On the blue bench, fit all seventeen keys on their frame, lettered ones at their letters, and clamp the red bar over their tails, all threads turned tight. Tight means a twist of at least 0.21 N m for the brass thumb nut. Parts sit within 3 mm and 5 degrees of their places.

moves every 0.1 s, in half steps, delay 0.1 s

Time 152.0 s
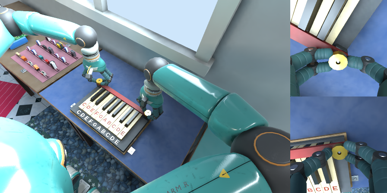C554 R509635331498600501574502433018t500481645i512516646m488517646e544555266 L455640368504600498401504514019t500520629i512483630m488484630e380585389

R502500499500500500500t500508497i500496498m500494498 Lt500495498i500504499m500502499
R502500499500504500500t500503499i500498499m500498499 L502500499500504500500t500498500i500501500m500501500
Rt500499500i500501500m500501500 L502500499500502500500t500501500i500499500m500499500
R500500500500482500500t500498500i500502500m500502500 L502500499500482500500t500502500i500498500m500498500
R500500500500454500500t500497500i500504500m500503500 L502500499500456500500t500503500i500497500m500496500
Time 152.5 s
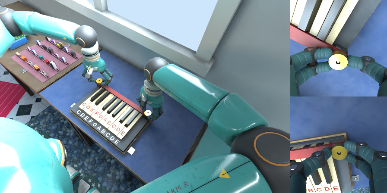C554 R509635331498600501573502432020t500480646i512517646m488518646e544555266 L455640368504600498401504515020t500521630i512483631m488483630e380585389

R500500500500422500500t500496500i500505500m500505500e501504502 L500500500500424500500t500504500i500495500m500495500
R500500500501398502500t500496500i500505501m500506500 L500500500502400499500t500505500i500494500m500494500
R497500499501386502500m500504500 L500500500502388499500t500503500e503494501
R499500498500384500500i500503500 L502500499502386499500t500501500
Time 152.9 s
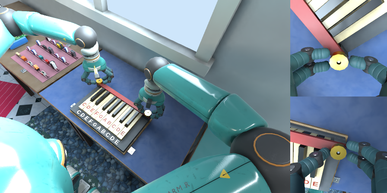C554 R509635331498600500598502480029t500476646i512522646m488522646e544557267 L455640368504600500407504463030t500525629i512478630m488478630e380585389

R500500500500384500500i500502500e501506504 L503500501502386499500
R500500500501384502500 L501500502500386500500t500499500
R500500500501384502500 L499500503500386500500
R502500499500382500500e501508504 L500500500502386499500
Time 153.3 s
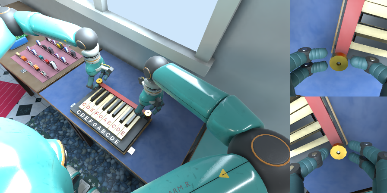C554 R509635330499600498578502562032t500475646i512524646m488524646e545560267 L456640368502600504467504406033t500526629i512476630m488476630e382584389

R500500500500382500500 L501500502502386499500e509494499
R499500498500384500500 L501500502500386500500
R500500500499384503500 L501500502500386500500
R502500499499384503500 L500502500502386499500
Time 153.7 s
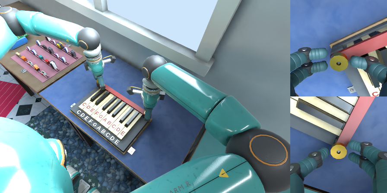C554 R509635330501600497502503600032t500475646i512524646m488524646e545561268 L456640368499600504550504414033t500526629i512476630m488476630e384584388

R502500499501382502500e502508499 L498500501502386499500
R500500500500384500500 L498500501502388499500e504496499
R500500500500384500500 L498500501502386499500
R501498502501384502500 L501500502502386499500
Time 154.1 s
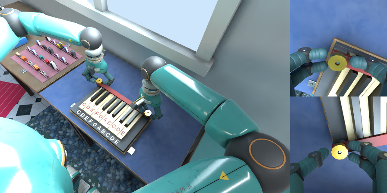C554 R509635330502600498424503565032t500475646i512524646m488524646e546564268 L455640368496600502598504481032t500525629i512476630m488476630e385584388

R503502501501384502500e504510495 L500502500500386500500
R501500502501384502500 L500498500500386500500
R498500501500384500500 L497500499500386500500
R500500500500382500500e502506496 L497502499500386500500e487496502
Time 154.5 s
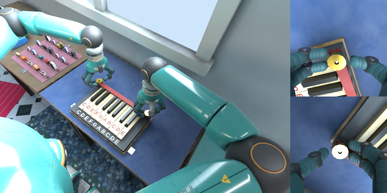C554 R510635330502600500401502483032t500475646i512524646m488524646e547566267 L455640369496600499578504562033t500525629i512476630m488476630e385584388

R500500500501384502500 L497500499502388499500
R500500500501384502500 L499498498502392499500t500496500i500504500m500504500
R498500501500382500500e503506498 L502500499500412500500t500495500i500505500m500505500
R498500501500388500500t500504500i500496500m500496500 L500500500500438500500i500505500
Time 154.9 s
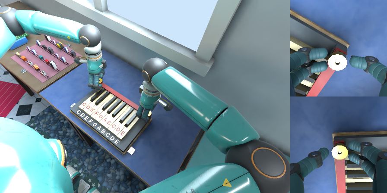C554 R510635330501600502451502413032t500475646i512524646m488524646e548568266 L455640368499600496505504600031t500525629i512476630m488476630e382584389

R498500501500412500500t500505500i500495500m500495500 L498500501500468500500t500497500i500505500m500505500
R500500500500438500500t500505500 L500500500500490500500t500498500i500505500m500505500
R500500500501466502500t500505500i500495500m500495500 Lt500498500i500505500
Rt500505500i500495500m500495500 Lt500502500i500501500m500500501
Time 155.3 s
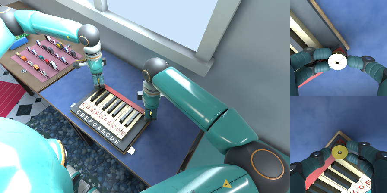C554 R509635330500600502516502401024t500479646i512520646m488520646e548570266 L455640368500600496476504597021t500520629i512482631m488482630e382584389

Rt500502500i500495500m500495500 Lt500496497i500503498m500503498
Ri500499500m500499500 Lt500491495i500508496m500508496
R501500502499504498500t500510496i500494497m500493497 L498502501500504500500t500490495i500508496
R501500502499520498500t500519492i500487495m500486495e498488501 L498500501500522500500t500491496i500509496m500508497
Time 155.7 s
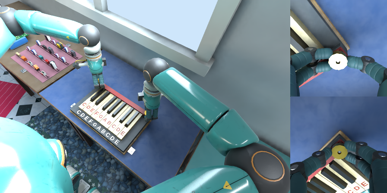C554 R509635330499600502520502402020t500481646i512517647m488518647e548570265 L455640368500600496476504597018t500519628i512484630m488484630e382584389

R500500500500542500500t500525488i500482493m500481492 L500500500500546500500t500491496m500508497
R502500499500572500500i500483493 L501500502500576500500t500490495i500509496m500509496
R502500499500596500500i500483493m500481492 L501500502498600501500t500489495i500510496m500510496
R502500499499606498500e497490502 L501500502498610501500
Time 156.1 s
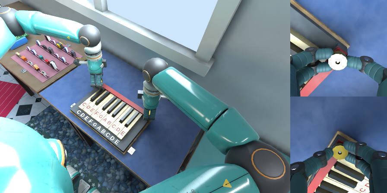C554 R510635331500600502489502401016t500483645i512516646m488517646e548569266 L455640368499600496510504599017t500518628i512484630m488484630e383584389

R499500498499608498500 L501500502500612500500t500488494i500512495m500511495
R499500498499606498500 L501500502500612500500t500488493i500512494m500512494e507494500
R499500498500606500500 L501500502500614500500
R500498500500608500500e497490502 L501500502500614500500
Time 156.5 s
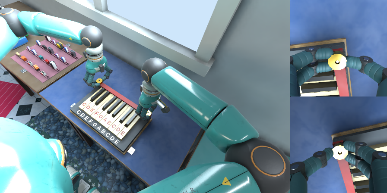C554 R510635330502600501421502439016t500483645i512516646m488517646e547567266 L455640368496600499581504559016t500517628i512484630m488484630e385584388

R500498500499608498500 L501500502500614500500
R498500501499608498500 L501500502498612501500
R498500501501608497500e494486506 L501500502498612501500
R498498501502608499500 L502500503499614498500
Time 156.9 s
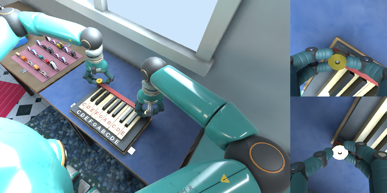C554 R510635330503600499401503515016t500483645i512516646m488517646e546566267 L455640368496600502597504478016t500517628i512485630m488484630e385585388

R498500501500608500500 L502500503499614498500
R499500503500606500500 L502500503500612500500
R499498503499606498500e497490502 L502500503500612500500
R499498503499608498500 L501500502498614501500
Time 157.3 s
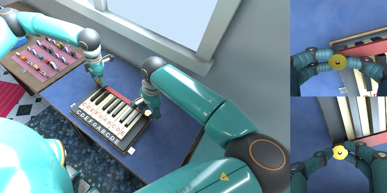C554 R509635330502600498443503582016t500483645i512516646m488517646e546564268 L455640368499600505547504412016t500518628i512485630m488484630e384585388

R501500504500608500500e496488501 L501500502498614501500e493494500
R501500504500608500500 L503500501497614499500
R502498503500608500500 L503500501497610499500
R502498503499608498500e498488497 L503500501500590500500
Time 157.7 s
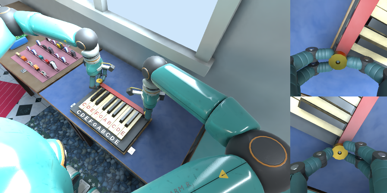C554 R509635330500600497520503598016t500483645i512515646m488517646e545562268 L455640368502600504465504406016t500518628i512485630m488485630e382584389

R502500503499608498500 L504500499500564500500
R502500503501610497500 L504498499499536498500
R504498502502606499500e498488494 Lm500507496
R506500501500586500500
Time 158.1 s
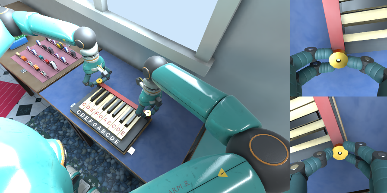C554 R509635330499600498584502553016t500483645i512515646m488517646e545560268 L455640369504600502426504433015t500519629i512484630m488489629e380585389

R505500497497560499500i500489495m500478491
R504500492499532498500i500492497 Li500513493
R504500492500512500500
hold
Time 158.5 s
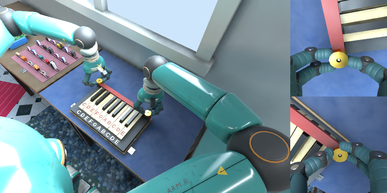C554 R509635332498600500599502511013t500484645i512509644m488520647e544558268 L455640369504600502425504434015t500519629i512484630m488489629e380585389

hold
R505500489497518499500t500523489i500494497m500476490 L506498494500518500500
R505500489497536499500 L506498494500534500500
R505500489497542499500 L506498494500540500500
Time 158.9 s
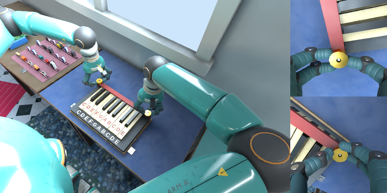C554 R509635332498600500600502505014t500484645i512509645m488520647e544558267 L455640369504600501422504438015t500519628i512484630m488489629e380585389

R505500489498540501500e498488494 L506498491500538500500
R504500488498526501500i500497498m500474489e498488494 L506498491500524500500i500515493m500503498
R500500486i500499500m500473489e503500493 L505498489500510500500
R500500486497502499500i500501501e502502496
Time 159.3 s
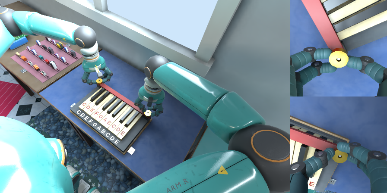C554 R509635332498600501598503480011t500485645i512505643m488521647e544557267 L455640369504600501409504458015t500519629i512482630m488490628e380585389

hold
R500502486 L505498489499506498500
L505498489500520500500
L505498489500534500500
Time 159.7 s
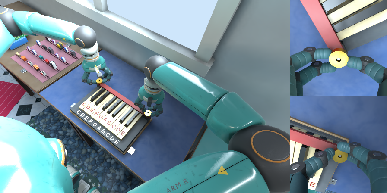C554 R509635332498600501598502479011t500485645i512506644m488521647e544557267 L455640369504600500409504459015t500519629i512482630m488490628e380585389

L503498491500542500500i500516491m500502499
L503498493500540500500
L504498492500526500500e503494501
Ri500502501m500472488
